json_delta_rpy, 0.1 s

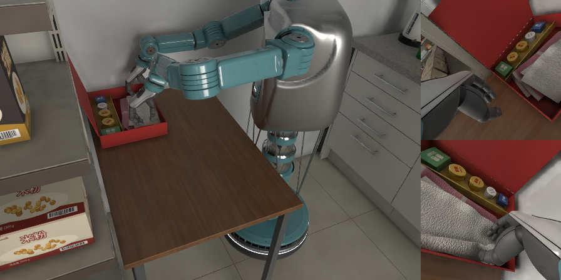R 635 -93 49, -24 -4 -97, 96 17 -24, 34, tips 15 22 124, 21 71 125, 4 71 125. L 524 203 132, -16 -6 -99, -92 -35 17, 22, tips 15 -28 125, 21 -66 126, 4 -66 126. Base. Camera 222 1132 827, 6 -77 -63, -99 -11 4

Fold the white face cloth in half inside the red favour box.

{"right": {"position": {"x": -0.8, "y": -1.0, "z": -0.6}, "grip": 0.28, "thumb": {"thumb_x": 0.1, "thumb_y": 1.9, "thumb_z": 0.1}, "index": {"index_x": 0.0, "index_y": -3.0, "index_z": 0.1}, "middle": {"middle_x": 0.0, "middle_y": -3.2, "middle_z": 0.1}}}
